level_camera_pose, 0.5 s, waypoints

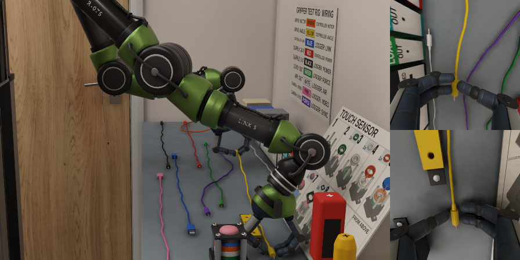R 166 528 1091, 0 100 0, 100 0 7, 17, tips 0 -17 128, 12 17 130, -12 17 130. L 139 479 1663, 40 92 -1, -92 40 -4, 4, tips 0 11 126, 12 -9 130, -12 -10 130. Base. Camera 527, 0 23 97, 100 -1 0
R542632523500600500600500507017t500500500i500500500m500500500 L535620666540592499408540496004t500500500i500500500m500500500 B500500500

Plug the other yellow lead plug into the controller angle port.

R541634523500600500600500507006t500504502i500494501m500495501 L535620666540592499408540496000t500491494i500508496m500508496
